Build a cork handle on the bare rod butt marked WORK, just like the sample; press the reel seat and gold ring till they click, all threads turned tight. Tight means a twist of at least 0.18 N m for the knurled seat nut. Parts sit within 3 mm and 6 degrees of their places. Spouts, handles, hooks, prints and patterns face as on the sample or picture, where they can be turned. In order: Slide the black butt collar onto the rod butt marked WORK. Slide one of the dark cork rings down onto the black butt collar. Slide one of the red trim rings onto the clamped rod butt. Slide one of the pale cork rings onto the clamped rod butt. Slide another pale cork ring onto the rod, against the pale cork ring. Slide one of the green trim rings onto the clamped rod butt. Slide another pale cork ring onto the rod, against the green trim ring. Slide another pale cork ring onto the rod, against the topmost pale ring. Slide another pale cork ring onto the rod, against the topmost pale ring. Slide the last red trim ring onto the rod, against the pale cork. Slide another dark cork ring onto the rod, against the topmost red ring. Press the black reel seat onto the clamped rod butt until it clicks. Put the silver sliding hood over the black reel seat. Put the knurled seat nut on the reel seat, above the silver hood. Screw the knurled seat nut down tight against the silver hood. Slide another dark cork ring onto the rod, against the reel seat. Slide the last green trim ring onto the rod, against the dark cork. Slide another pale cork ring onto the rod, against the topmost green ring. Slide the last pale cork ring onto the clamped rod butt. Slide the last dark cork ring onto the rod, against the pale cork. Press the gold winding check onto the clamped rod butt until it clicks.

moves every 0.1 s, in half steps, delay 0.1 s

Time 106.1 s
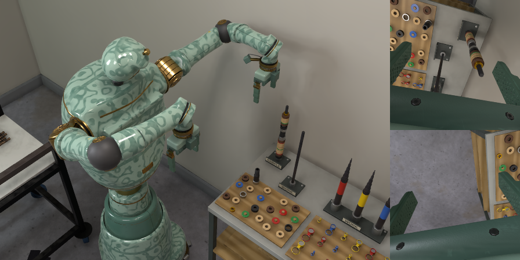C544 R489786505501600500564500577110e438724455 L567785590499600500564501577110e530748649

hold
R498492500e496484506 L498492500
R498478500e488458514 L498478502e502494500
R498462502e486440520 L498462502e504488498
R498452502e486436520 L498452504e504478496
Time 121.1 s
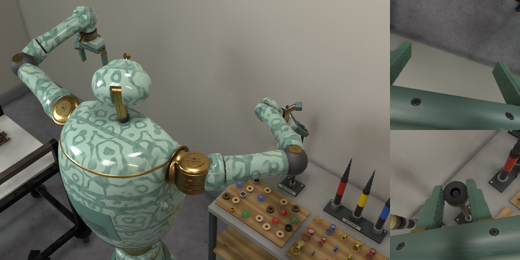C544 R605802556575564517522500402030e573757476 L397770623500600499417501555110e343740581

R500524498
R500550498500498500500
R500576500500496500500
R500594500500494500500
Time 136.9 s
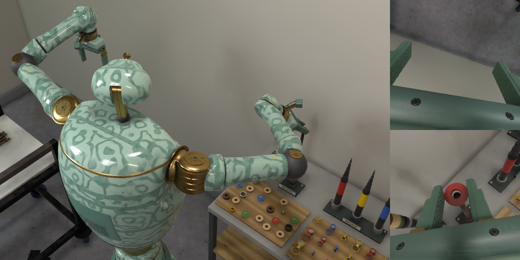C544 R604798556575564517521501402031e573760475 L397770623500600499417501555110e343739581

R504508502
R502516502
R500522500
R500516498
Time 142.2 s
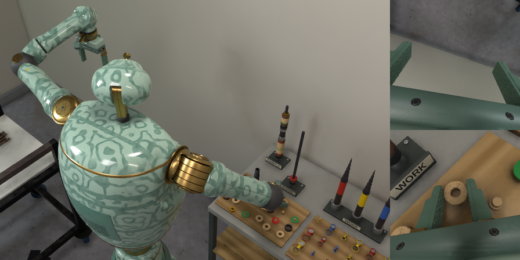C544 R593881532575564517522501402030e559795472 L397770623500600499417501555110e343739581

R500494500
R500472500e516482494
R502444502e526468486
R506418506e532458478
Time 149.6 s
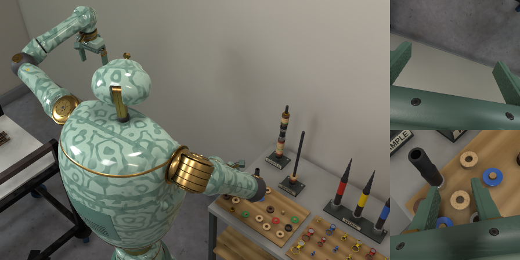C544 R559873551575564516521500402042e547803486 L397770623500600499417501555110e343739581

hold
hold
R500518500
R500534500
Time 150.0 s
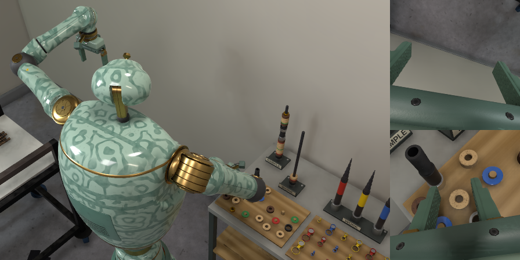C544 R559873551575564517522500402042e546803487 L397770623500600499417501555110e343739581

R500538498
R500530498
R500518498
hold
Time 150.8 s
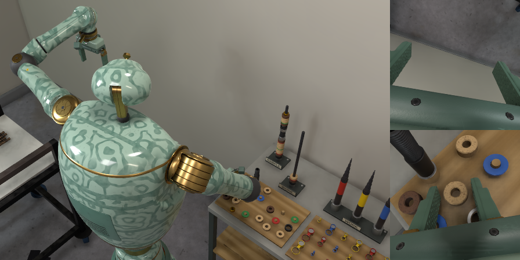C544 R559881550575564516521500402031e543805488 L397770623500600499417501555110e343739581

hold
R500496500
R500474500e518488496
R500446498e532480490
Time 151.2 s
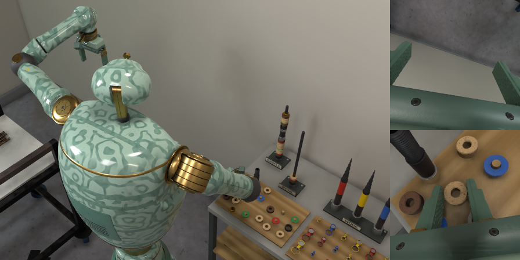C544 R559879551575564517522500402031e545804488 L397771623500600499417501555110e343740581

R504422498
R510404500
R518396502
R524398504
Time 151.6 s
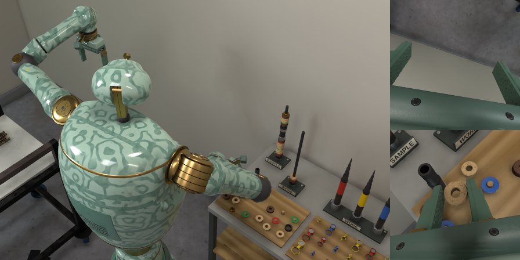C544 R561859551575564517522500402031e553798483 L397770623500600499417501555110e343740581

R534402504
R544404505e538454487
R550406505
R552408505
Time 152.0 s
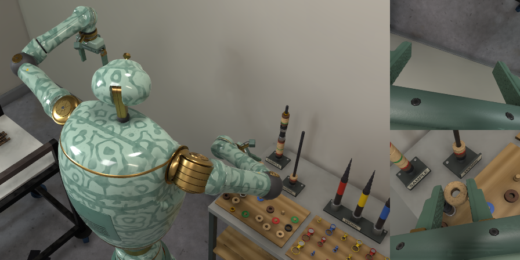C544 R569838552575564517522500402031e561789480 L397770623500600499417501555110e343739581

R552408505
R554408505
R554410505
R552410507
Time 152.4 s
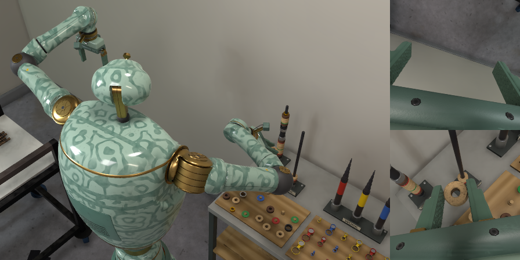C544 R581818553575564517522500402031e567779477 L397770623500600499417501555110e343739581

R552408507
R552410505
R552420505
R554436505
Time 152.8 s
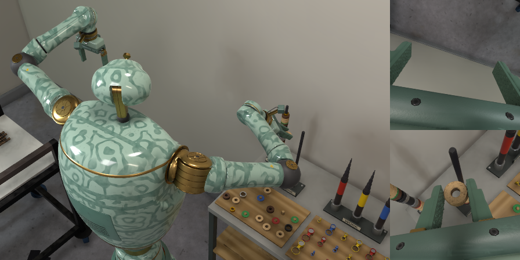C544 R592799554575564517522500402031e571770476 L397770623500600499417501555110e343739581

R558464507
R558492507
R542512505
R520520502
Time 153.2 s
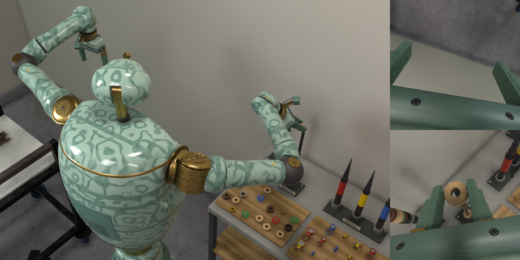C544 R604795556575564517522500402031e572768475 L397770623500600499417501555110e343739581

R506516500500500500500
hold
hold
hold
R502502500
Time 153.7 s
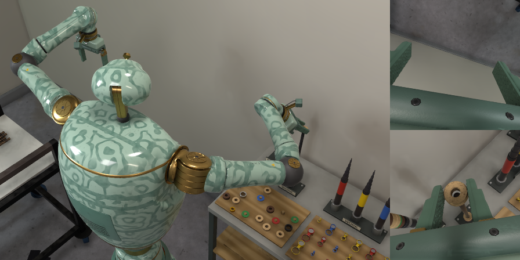C544 R604798556575564517522500402031e572768475 L397770623500600499417501555110e343739581

R502506502
R500518502
R500526500
R500518498
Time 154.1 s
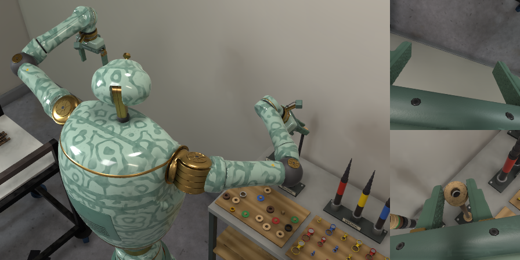C544 R605801556575564517522500402031e571770475 L397770623500600499417501555110e343739581

R500510498
hold
hold
R500530498
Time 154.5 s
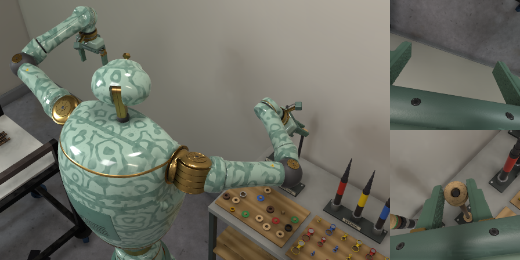C544 R605801556575564517522500402031e571770475 L397771623500600499417501555110e343739581

R498560498
R500588498
R500606498e490530504
R498614498
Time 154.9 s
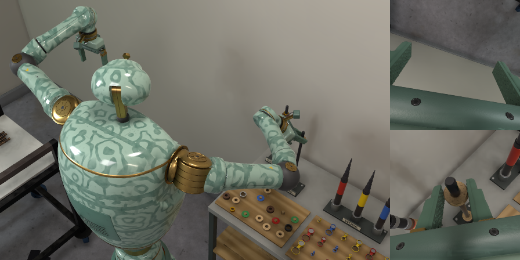C544 R605817556576563517521500402031e569775476 L397771623501600499417501555110e343740581

R498614498
R498616498
R498616498
R498616498
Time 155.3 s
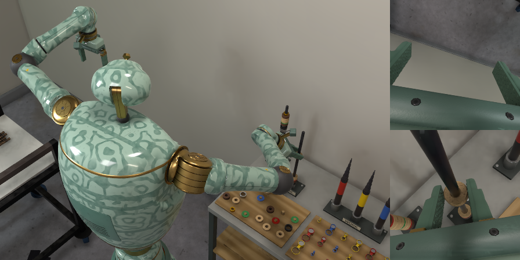C544 R605840556576563517521500402031e565784479 L397770623501600499417501555110e343740581

R498614498
R498604498
R498590498
R498568500
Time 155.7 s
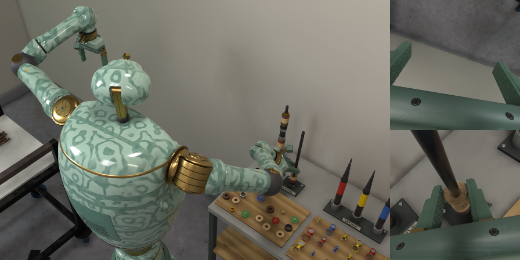C544 R605861556575564516521500402031e558792484 L397770623500600499417501555110e343740581

R498546500
R498526498
hold
hold
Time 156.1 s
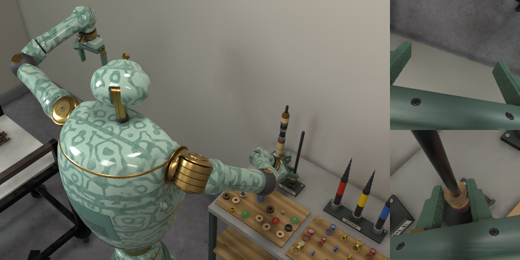C544 R605865557576563517521500402031e555794486 L396770623501600500417501555110e343740581

hold
R498516498500500504511
hold
hold
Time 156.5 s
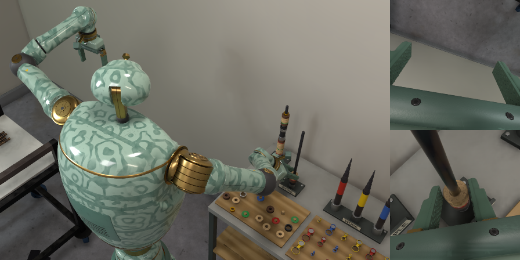C544 R605867556575564517521500402042e555795486 L397771623500600499417501555110e343740581

hold
R494496498
R476492494
R458488489
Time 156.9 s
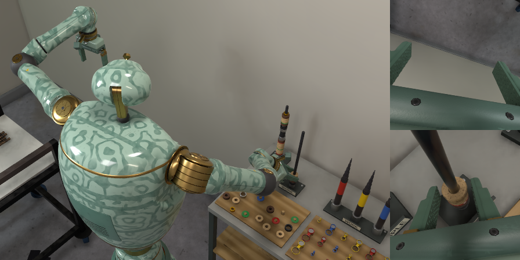C544 R603867556575564517521501402042e556795485 L397770623500600499417501555110e343740581

R458490473e516496468
R467496454
R487506428
R505516406
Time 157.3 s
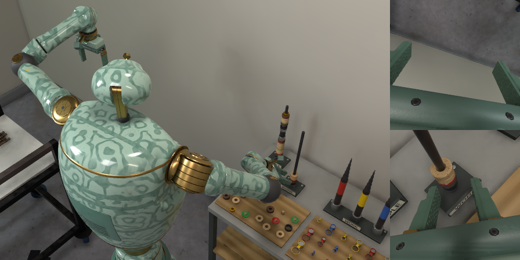C544 R596866546575564517521501402042e559794475 L397771623500600499417501555110e343740581

R513522396
R515522396
R515520396
R513520400
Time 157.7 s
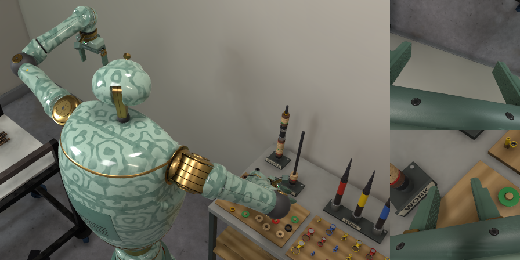C544 R599870524575564517521501402042e563791458 L397770623500600499417501555110e343740581

R511518418
R507512440
R504506468
R502502490
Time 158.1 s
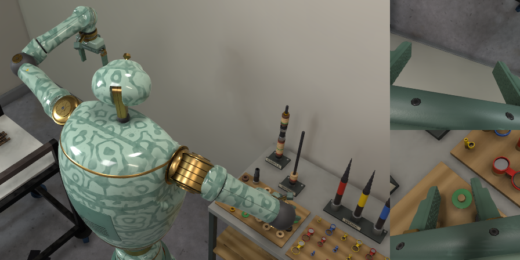C544 R600873510575564517521501402042e564789449 L397770623500600499417501555110e343740581

R500500498
hold
R500502500
R502514502
R502528502
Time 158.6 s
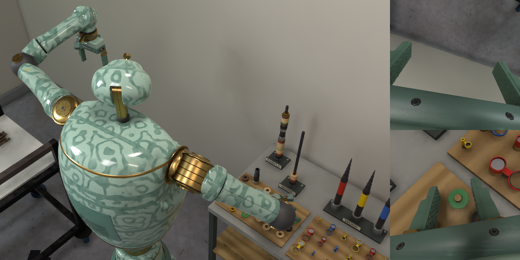C544 R601875510575564517521501402042e564790450 L397770623500600499417501555110e343740581

R500532502
R500528500
R500516500
hold
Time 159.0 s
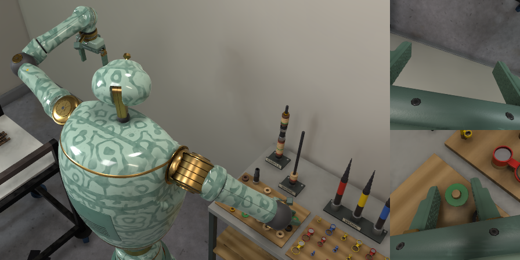C544 R601880510575564517521500402042e562793452 L397770623500600499417501555110e343740581

hold
R500498500500498500479
hold
hold
